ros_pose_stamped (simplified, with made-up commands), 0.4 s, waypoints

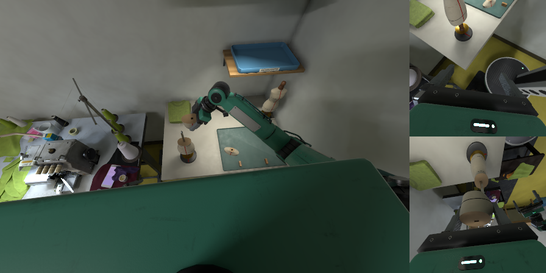R 516 -5 368, 2 57 -82, -100 2 -1, 68. L 248 254 206, 39 -54 -74, -89 -42 -16, 110. Base. Camera 119 -24 915, 49 -5 -87, -12 -99 -1
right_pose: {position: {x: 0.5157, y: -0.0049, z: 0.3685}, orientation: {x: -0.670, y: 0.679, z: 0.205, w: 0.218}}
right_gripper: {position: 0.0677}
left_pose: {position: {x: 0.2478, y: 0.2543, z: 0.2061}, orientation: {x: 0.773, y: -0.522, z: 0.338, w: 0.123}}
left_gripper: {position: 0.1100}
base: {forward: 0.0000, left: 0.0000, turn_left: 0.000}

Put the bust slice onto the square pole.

right_pose: {position: {x: 0.4939, y: 0.0566, z: 0.3675}, orientation: {x: -0.666, y: 0.683, z: 0.204, w: 0.219}}
right_gripper: {position: 0.0581}
left_pose: {position: {x: 0.2476, y: 0.2544, z: 0.2060}, orientation: {x: 0.773, y: -0.522, z: 0.338, w: 0.123}}
